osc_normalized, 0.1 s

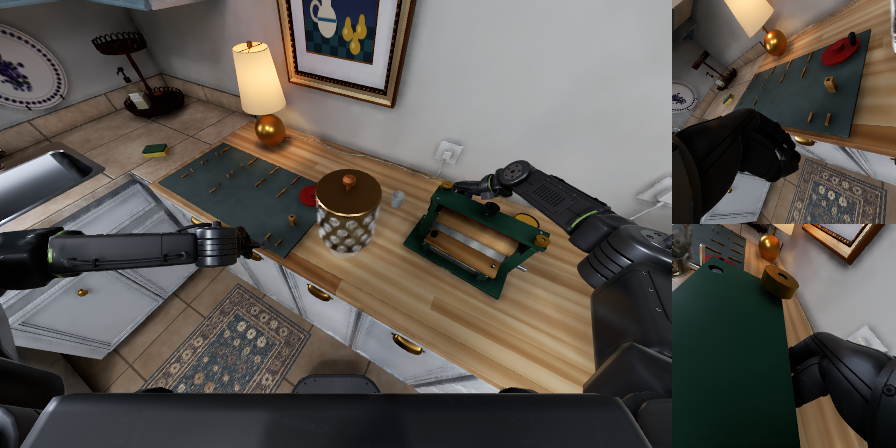R 624 -376 119, -9 16 -98, 91 42 -1, 12, tips 12 24 105, 20 48 106, 6 49 105, -8 33 50, -18 33 45. L 440 238 138, 0 0 -100, -93 -36 0, 11, tips 12 -26 105, 21 -49 106, 5 -49 106, -8 -36 47, -18 -35 43. Base. Head 0 52. Camera 129 0 656, 61 0 -79, 0 -100 0

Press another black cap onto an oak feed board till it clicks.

[-0.002, 0.002, -0.006, 0.000, 0.000, 0.000, 1.00, 0.003, 0.015, -0.009, 0.000, 0.000, 0.000, 0.000, 0.000, 0.000, 0.000, -0.001, -0.008, 0.000, 0.000, 0.000, 0.000, 0.000, 0.000, 0.000, 0.000, 0.000, 1.00, 0.000, 0.000, 0.000, 0.000, 0.000, 0.000, 0.000, 0.000, 0.000, 0.000, 0.000, 0.000, 0.000, 0.000, 0.000, 0.000, 0.000, 0.000, 0.000, 0.000]
